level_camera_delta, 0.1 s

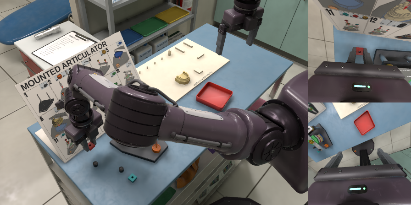R 261 466 707, 0 100 0, 90 0 44, 110. L -204 725 508, 0 100 0, 62 0 79, 21. Base. Camera 791, 1 72 70, 100 -1 0

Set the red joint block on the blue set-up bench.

R500500500 L491534495500500501479 B500500500
